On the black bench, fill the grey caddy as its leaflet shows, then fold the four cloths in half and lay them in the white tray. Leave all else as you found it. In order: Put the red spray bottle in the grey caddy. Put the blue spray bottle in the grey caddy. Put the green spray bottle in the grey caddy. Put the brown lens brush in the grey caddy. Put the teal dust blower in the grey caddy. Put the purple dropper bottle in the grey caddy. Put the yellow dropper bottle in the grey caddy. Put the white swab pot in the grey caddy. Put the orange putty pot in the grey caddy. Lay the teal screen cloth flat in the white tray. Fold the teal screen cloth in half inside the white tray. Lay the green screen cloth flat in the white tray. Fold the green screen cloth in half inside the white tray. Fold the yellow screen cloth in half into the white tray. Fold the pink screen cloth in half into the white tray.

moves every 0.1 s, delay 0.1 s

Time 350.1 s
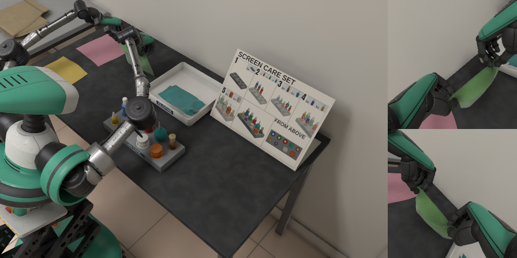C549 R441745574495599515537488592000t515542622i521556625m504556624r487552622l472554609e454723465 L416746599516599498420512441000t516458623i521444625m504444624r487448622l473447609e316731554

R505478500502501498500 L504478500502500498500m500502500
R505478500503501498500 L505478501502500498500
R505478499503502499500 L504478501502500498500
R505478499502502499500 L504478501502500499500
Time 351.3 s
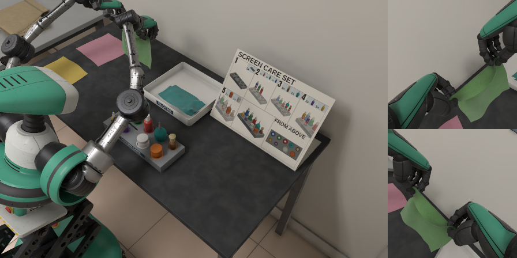C549 R447725575501598521542480589000t515542622i521556625m504556624r487552622l472554609e449715465 L421725600522597504421520442000t516458623i521444625m504445625r487449622l473447609e324724552

hold
hold
hold
hold
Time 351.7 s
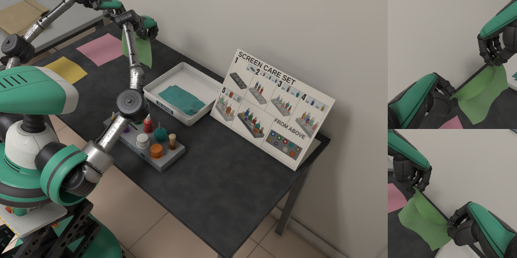C549 R447725575501598521542480589000t515542622i521556625m504556624r487552622l472554609e449715465 L421725600522597504421520442000t516458623i521444625m504445625r487449622l473447609e324724552

hold
hold
hold
hold
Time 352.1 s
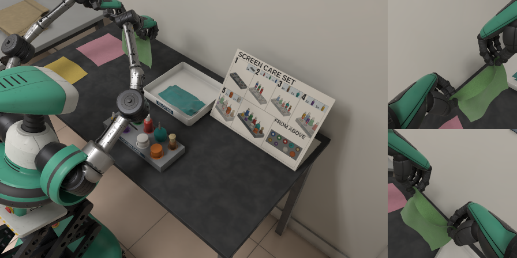C549 R447725575501598521542480589000t515542622i521556625m504556624r487552622l472554609e449715465 L421725600522597504421520442000t516458623i521444625m504445625r487449622l473447609e324724552

hold
hold
hold
hold
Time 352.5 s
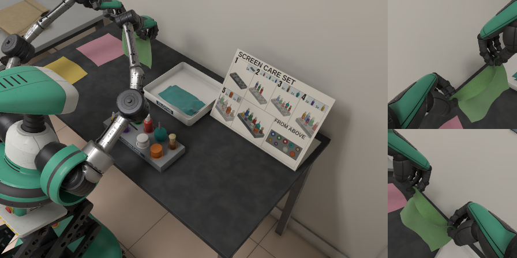C549 R447725575501598521542480589000t515542622i521556625m504556624r487552622l472554609e449715465 L421725600522597504421520442000t516458623i521444625m504445625r487449622l473447609e324724552

hold
hold
hold
R506499494 L506500495
R513499489 L513500490e505497499
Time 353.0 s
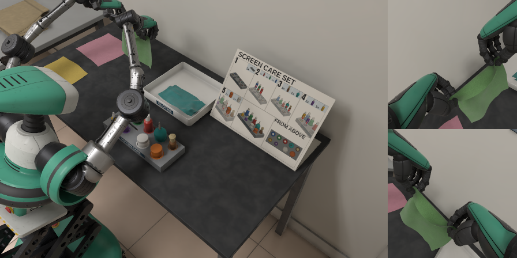C549 R447725575501598521542480589000t515542622i521556625m504556624r487552622l472554609e449715465 L421725600522597504421520442000t516458623i521444625m504445625r487449622l473447609e324724552

R522500483501501500500 L522500484501500500500e510494497
R527500479 L527499480
R529500477e522504476 L530501478
R529499477500500499500e520503476 L530500478501500499500
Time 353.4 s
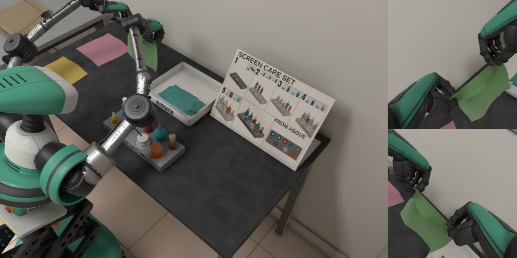C549 R455725569501597522542479588000t515542622i521556625m504556624r487552622l472554609e457717459 L429726594522597505421521442000t516458623i521444625m504445625r487449622l473447609e328722551

R529499477e518503476 L529500478
R529499477501501500500 L529500478
R529500477 L529501478
R529500477500501500500 L530501478501500499500
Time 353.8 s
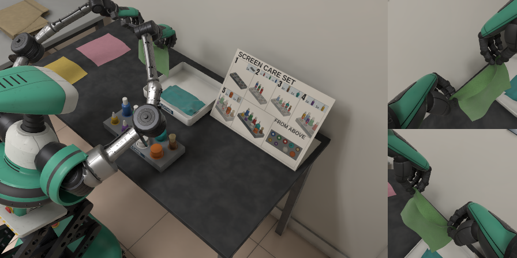C549 R466725561502597523542478588000t515542622i521556625m504556624r487552622l472554609e465718449 L440726586523597505421522442000t516458623i521444625m504445625r487449622l473447609e337720549

R529500477 L530500478
R529500477 L529500478e523495489
R529500477 L529501478e522493487
R529501478501501499500 L529502479501500499500
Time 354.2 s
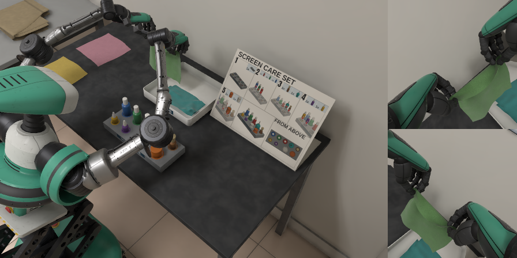C549 R480725550503597523543478587000t515542622i521556625m504556624r487552622l472554609e470721440 L454726576523597506421523443000t516458623i521444625m504445625r487449622l473447609e347719545

R525504480 L526505482
R522508483501500499500 L522509484501499498500
R519511487501500499500e507507482 L519513487502500498500
R517512489502500498500 L517514489502500498500
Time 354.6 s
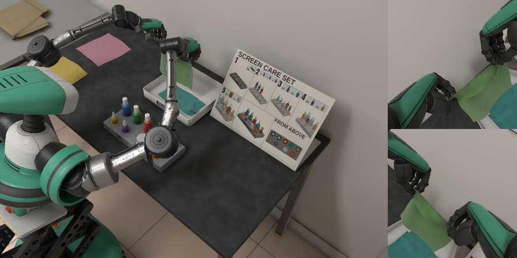C549 R491727542504597525544476587000t515542622i521556625m504556624r487552622l472554609e474725432 L466729568525597507422524443000t516458623i521444625m504445625r487449622l473447609e355718541

R516513489502500498500 L516515490502500498500
R516514489502500498500 L516515490502500498500
R515515491502500498500 L516516491502500498500
R514515493502500499500 L514516494502500498500
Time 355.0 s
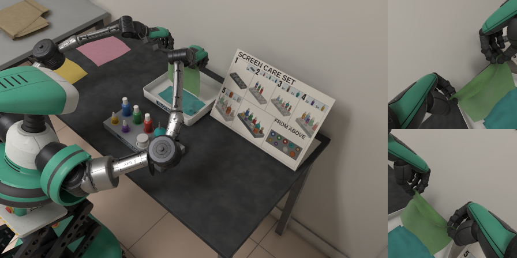C549 R499732537507596528543472586000t515542622i521556625m504556624r487552622l472554609e477728425 L473735564527596510422528444000t516458623i521444625m504445625r487449622l473447609e359721539

R510514498502500499500 L511514498503500498500e504502498
R507512501502500498500 L507513502503500498500e501502500
R505512504502500497500 L505511504502500497500
R505512505502500498500 L504512506502500498500
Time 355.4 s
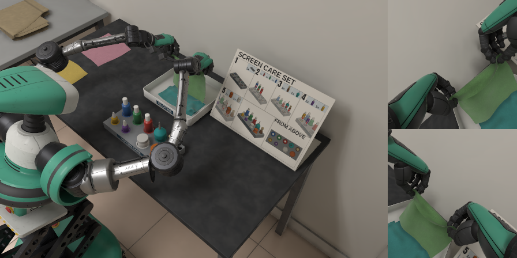C549 R503738536509595531542468585000t515542622i521556625m504556624r487552622l472554609e478732422 L478741563530595514423532445000t516458623i521444625m504445625r487449622l473447609e362723539

R506512507503500498500 L505511507502500498500
R507510507503500498500 L506510507502500498500
R507509507503500498500 L507510508503500497500
R507509508502500498500 L507509508503500497500
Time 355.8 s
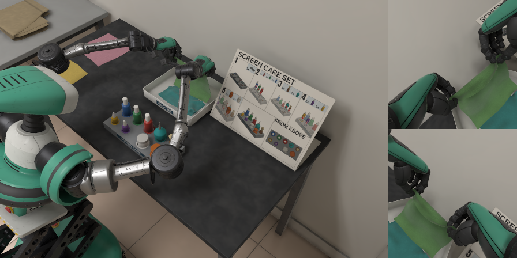C549 R506743538512593534541465584000t515542622i521556625m504556624r487552622l472554609e479735422 L480746565532593516424535446000t516458623i521444625m504445625r487449622l473447609e362726539

R507509508502500498500 L507509508502499498500
R507509508502500498500 L506509508502499498500
R507510507502501498500 L506510507502500498500
R506510507502500498500 L506510507502500498500
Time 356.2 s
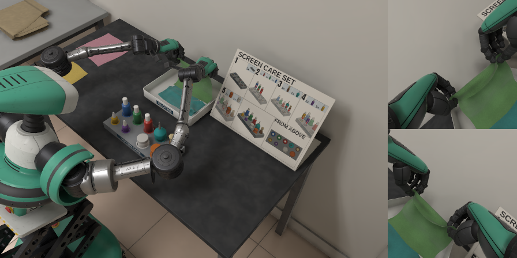C549 R509748542514592537540461583000t515542622i521556625m504556624r487552622l472554609e479737424 L484751569535591520426540447000t516458623i521444625m504445625r487449622l473447609e364729539

R506510507502500498500 L506510507502500498500
R507510507502500498500 L506510507502500498500
R507510507502500498500 L506510507
R506511507502500498500 L505510507502500499500
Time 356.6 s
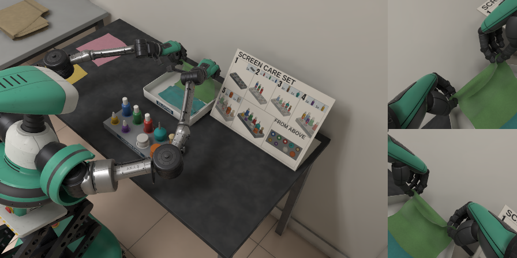C549 R512752546517590539539457581000t515542622i521556625m504556624r487552622l472554609e479739425 L487755572538590522427544448000t516458623i521444625m504445625r487449622l473447609e366732538

R506511508502500498500 L505510507502500498500
R507510508502500498500 L505510507502500498500i499506498
R507511507e499502505 L506511506502500498500
R506510506502500499500 L506510506
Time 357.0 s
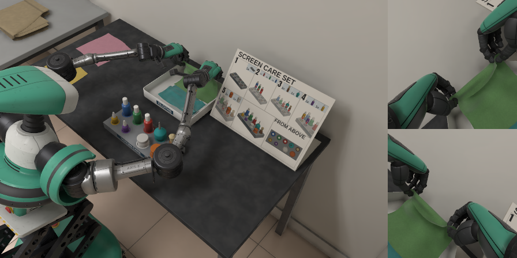C549 R515757549519589542538454580000t515542622i521556625m504556624r487552622l472554609e479742428 L489760575540589524427546449000t516458623i521444625m504445625r487449622l473447609e368735537

R505507505502500499500 L505508506502500499500
R504506504501500499500 L503505504
L501502502
hold
